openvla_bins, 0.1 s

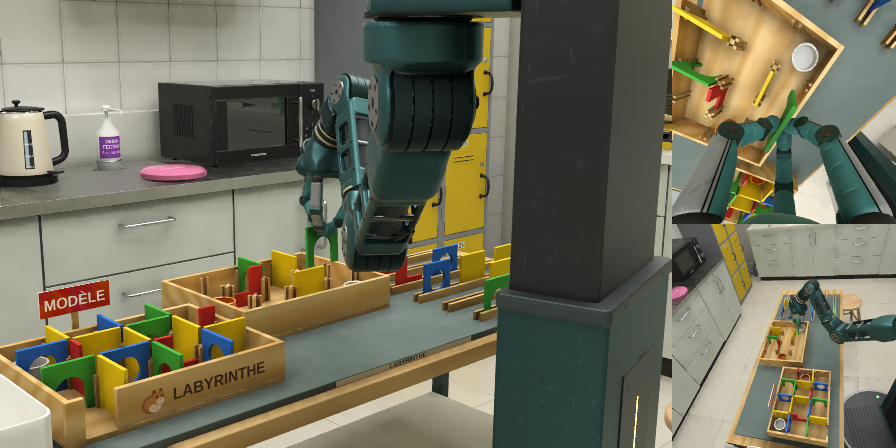R -20 7 1502, -2 97 23, 67 18 -72, 2, tips 0 -14 152, 6 3 151, -6 4 150. Base. Camera 486, 0 -98 -20

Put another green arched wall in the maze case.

113 130 125 128 128 128 2 128 128 128 128 128 128 128 128 128 128 128 128
